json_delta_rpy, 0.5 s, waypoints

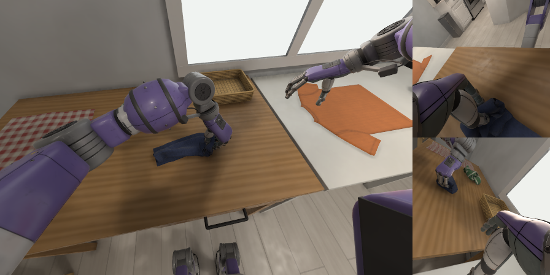R 550 -410 932, 0 0 -100, 51 86 0, 90, tips 15 -6 124, 21 100 125, 4 99 125, -12 100 121. L 443 -59 836, 13 21 -97, 48 84 25, 7, tips 15 -31 125, 21 -54 127, 4 -51 127, -13 -48 122. Base. Head -6 54. Camera 172 -8 1259, 59 -6 -81, -10 -99 0

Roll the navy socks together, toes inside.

{"right": {"position": {"x": -0.1, "y": 0.1, "z": 0.2}, "grip": 0.95, "thumb": {"thumb_x": 0.2, "thumb_y": -0.5, "thumb_z": 0.3}, "index": {"index_x": -0.2, "index_y": 0.8, "index_z": -0.5}, "middle": {"middle_x": -0.1, "middle_y": 0.1, "middle_z": 0.1}, "ring": {"ring_x": 0.0, "ring_y": 0.1, "ring_z": 0.0}}, "left": {"position": {"x": 9.6, "y": 35.6, "z": 26.9}, "rotation": {"roll": -21.7, "pitch": 11.9, "yaw": 17.6}, "grip": 0.00, "thumb": {"thumb_x": 5.4, "thumb_y": -42.9, "thumb_z": -20.5}, "index": {"index_x": -1.8, "index_y": 25.0, "index_z": -12.3}, "middle": {"middle_x": 0.9, "middle_y": 13.5, "middle_z": -7.7}, "ring": {"ring_x": 0.1, "ring_y": 0.8, "ring_z": -0.2}}, "base": {"forward": -0.1, "left": 0.1, "turn_left": 0.0}, "head": {"pan": -0.1, "tilt": 0.0}}
